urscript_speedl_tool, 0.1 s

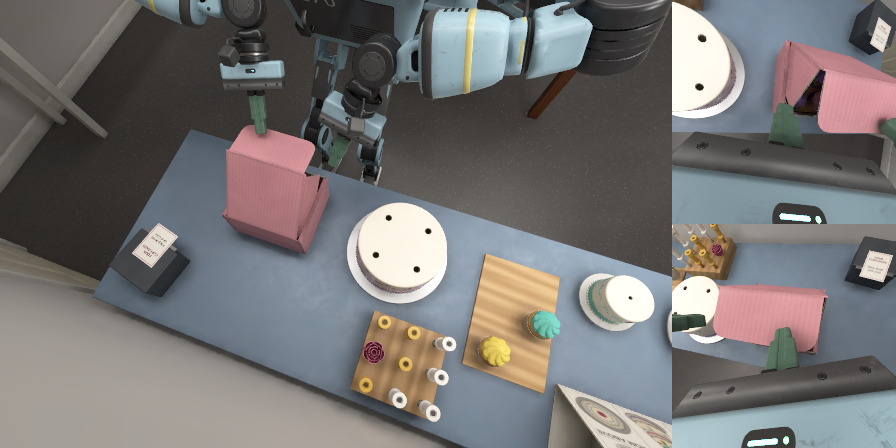R -168 570 416, 1 74 -67, -100 -1 -2, 0. L -16 593 352, -35 87 -35, -88 -18 44, 0. Base. Camera 819, -2 94 34, 100 2 0

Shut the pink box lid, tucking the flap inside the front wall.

speedl(in_tool([-0.028, -0.005, 0.017, 0.00, 0.00, 0.00]), a=5) # right
rq_move(255) # right
speedl(in_tool([0.207, 0.051, -0.043, -0.24, -0.66, 0.03]), a=5) # left
rq_move(255) # left
set_base([0.000, 0.000, 0.00])
